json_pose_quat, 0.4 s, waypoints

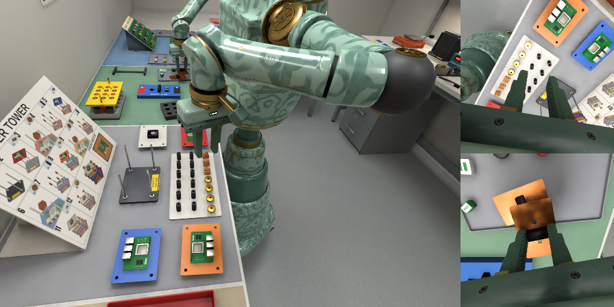R 195 -499 929, 0 0 -100, -100 -6 0, 29. L 292 391 1125, 0 -1 -100, 98 19 0, 28. Base. Camera 407 806 1488, -29 -70 -65, -95 31 9
{"right": {"position": [0.195, -0.499, 0.929], "rotation": [0.003, 0.727, -0.686, 0.000], "gripper": 0.029}, "left": {"position": [0.292, 0.391, 1.125], "rotation": [0.001, 0.635, 0.772, -0.003], "gripper": 0.028}, "base": [0.000, 0.000, 0.000]}

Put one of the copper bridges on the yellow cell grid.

{"right": {"position": [0.312, -0.417, 0.946], "rotation": [0.002, 0.873, -0.488, -0.001], "gripper": 0.018}}
